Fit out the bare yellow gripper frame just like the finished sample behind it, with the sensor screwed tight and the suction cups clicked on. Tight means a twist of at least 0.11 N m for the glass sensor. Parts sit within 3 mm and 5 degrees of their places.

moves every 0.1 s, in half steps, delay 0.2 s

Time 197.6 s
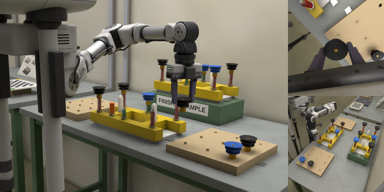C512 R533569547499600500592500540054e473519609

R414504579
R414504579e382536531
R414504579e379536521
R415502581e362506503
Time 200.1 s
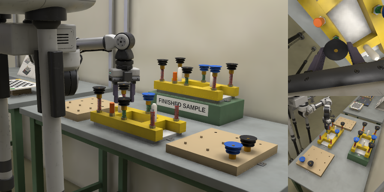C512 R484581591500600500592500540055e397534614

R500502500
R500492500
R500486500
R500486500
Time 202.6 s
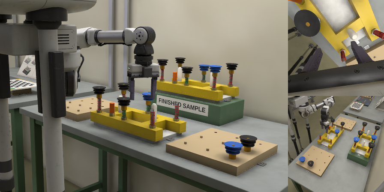C512 R504575579499600500592501540074e421525619

R596510441
R596510441
R594510441
R594510441
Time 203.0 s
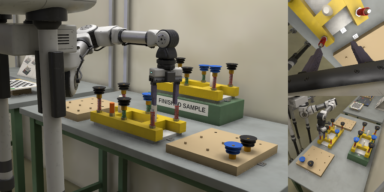C512 R524577567499600500592501540074e447521618

R594510441
R594510441
R594510441
R596510441
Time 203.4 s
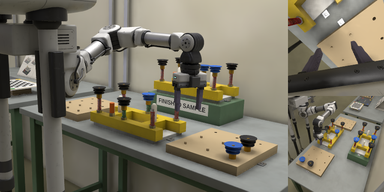C512 R544579555499600500592501540074e470520611

R596510441
R595512443
R595514443
R593520444
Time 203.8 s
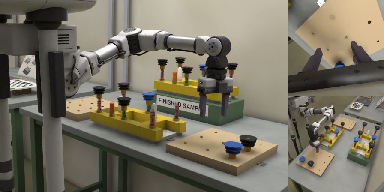C512 R566581541499600500592501540074e495523595

R584528449
R572536457
R550536473
R527532487
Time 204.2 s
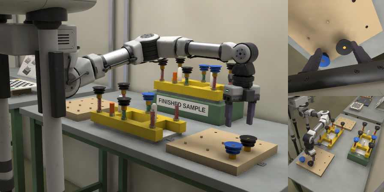C512 R584586531499600500592501540074e509528580

R509520497
hold
hold
R501500502
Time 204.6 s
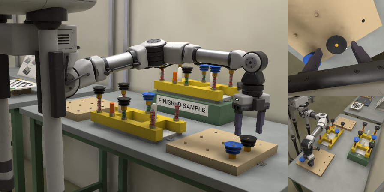C512 R588590529499600500592501540074e512531577

R501502502
R502514499
R502528499
R502534499
R500530500
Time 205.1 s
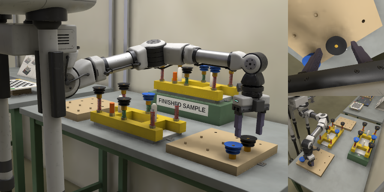C512 R588592529500600500592500540074e512531577

R500516500
hold
hold
R500500500502500499460
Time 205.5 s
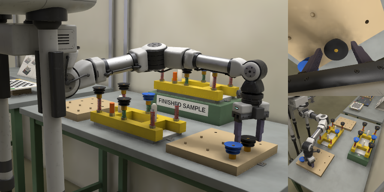C512 R588597529500600500592500540074e512534578

R500500500502500499460
R500500500500500500460
hold
R500500500500500500460
R500500500500500500490
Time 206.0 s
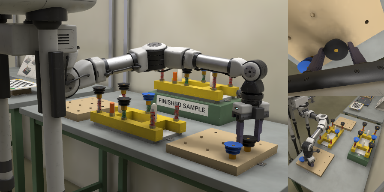C512 R588597529500600500592500540054e512534577

R498492501500500500490
R497474503500500500490
R485456518500500500490
R464448544500500500490
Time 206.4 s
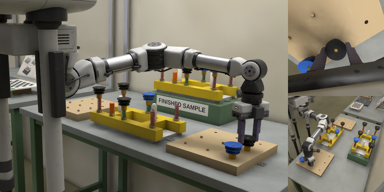C512 R588596529500600500592500540048e512534578

R446452566501500502490
R435458578501500502490
R431464584498500501490
R430466586498500501490
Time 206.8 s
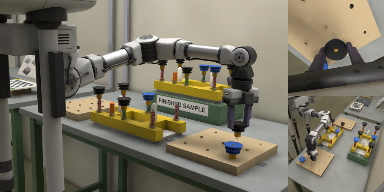C512 R578585541500600501592500540053e502526589

R430470586
R430470586
R430470586
R428470587
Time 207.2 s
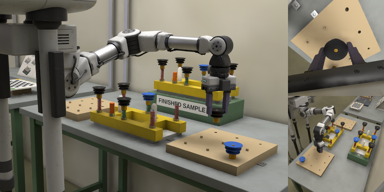C512 R563579558500600500592500540054e485522603

R428472587
R428472587
R431476584
R436482580
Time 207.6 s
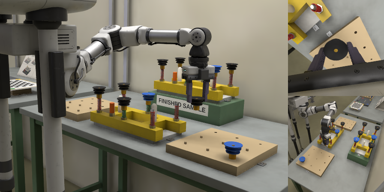C512 R549574574500600500592500540055e470520611

R448492566
R463502546
R479504526
hold
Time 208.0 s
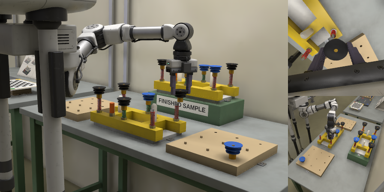C512 R537571589500600500592500540055e453520616

R498500501
hold
hold
R500504500
R500508500
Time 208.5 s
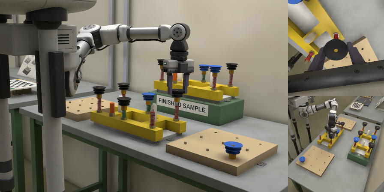C512 R535571591499600500592501540055e449520617

R500510500
R500514500
R500520500
R500526500
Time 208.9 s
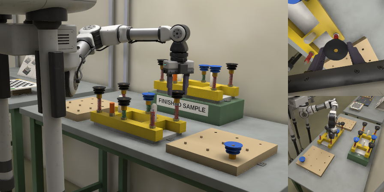C512 R535572591499600500592501540055e449521617

R500524500
R500528500
hold
hold
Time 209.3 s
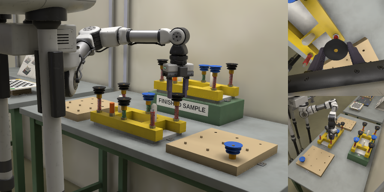C512 R535575591500600500592500540055e449522618

R500516500
R501504502
R500494500
R500488500
R500486500
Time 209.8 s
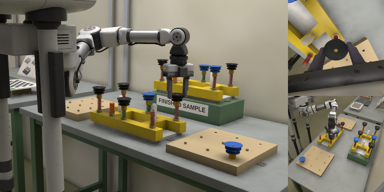C512 R535575591500600500592500540055e449522618

hold
R500498500
hold
R500500500
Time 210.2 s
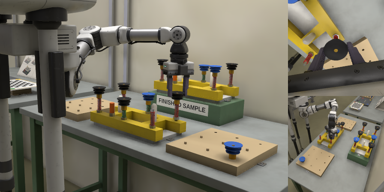C512 R535573591499600500592501540055e449521618

R500508500
R500514500500500500512
R500512500
hold
hold
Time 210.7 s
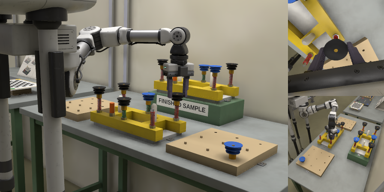C512 R535575591499600500592501540055e449522618

hold
hold
R500496500
R500480500
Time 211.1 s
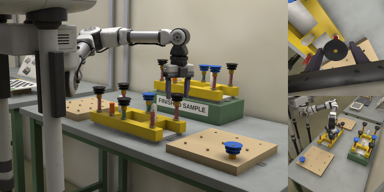C512 R535576591499600500592501540067e449522618

R501464496500500500507
R510466478
R520478453
R532496426
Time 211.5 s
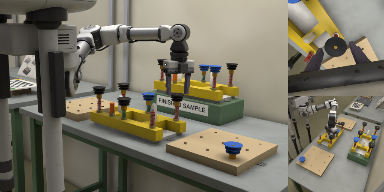C512 R536570589500600500592500540067e451520617

R541510407
R545518399
R544522397
R545522399
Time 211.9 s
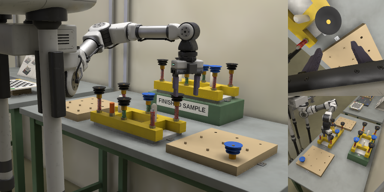C512 R544571572499600500592501540074e464518612

R545522399e587528465
R545522399e590534460
R546524396e585524451
R544524397
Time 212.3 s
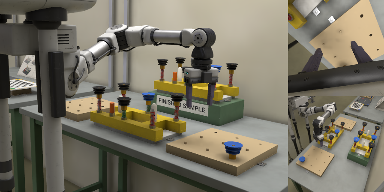C512 R554576551499600500592501540074e482522605

R544524397
R545526399
R545528401
R539534409
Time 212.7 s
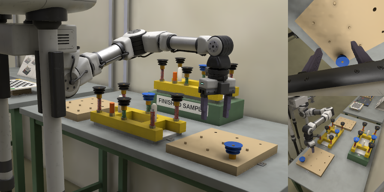C512 R562580532499600500592501540074e495523595

R533540422
R524538446
R513530470
R505518490
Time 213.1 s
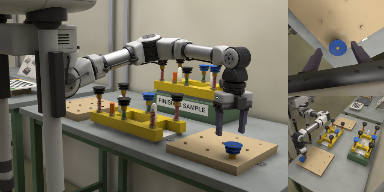C512 R571588513499600500592501540074e510528579

R501506497
hold
hold
hold
R500514500
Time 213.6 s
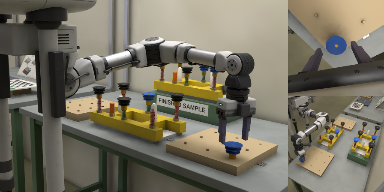C512 R572591512499600500592500540074e511529578

R502528499
R501534497
R500528500
R498518501
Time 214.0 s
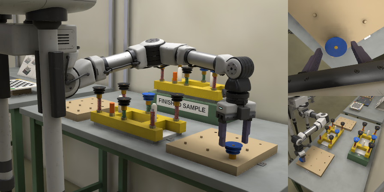C512 R572594512499600500592500540074e511530578

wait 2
R500500500500500500460
R500500500500500500460
R500500500500500500460
hold
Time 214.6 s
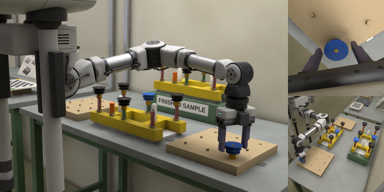C512 R572597512499600500592500540074e512532578

R500500500500500500460
R500500500500500500490
R500498500500500500490
R498482501500500500490
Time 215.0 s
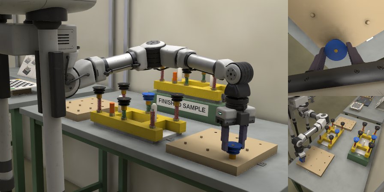C512 R572597512500600500592500540049e512532578

R494464506500500500490
R473452526500500500490
R449452549500500500490
R431454565500500500490
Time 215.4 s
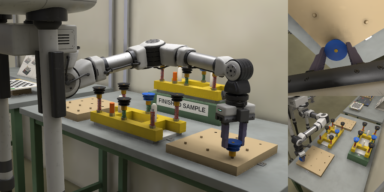C512 R571594512500600500592500540051e511530579

R423460572500500500490
R419466573501500502490
R418470576
R418470576
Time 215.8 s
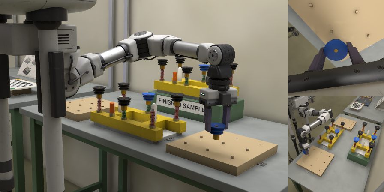C512 R558584524500600500592500540054e499524592

R418470576
R418470576
R418472578
R416472578
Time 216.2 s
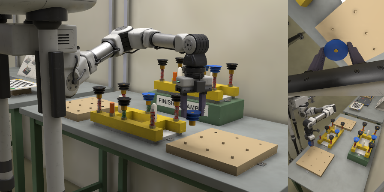C512 R541578539500600500592500540054e480520606

R418474576
R423480572
R429486566
R447496549
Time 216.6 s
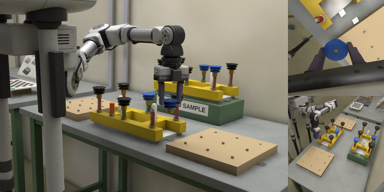C512 R521572556500600500592500540055e452520617

R466504532
R484504516
hold
hold
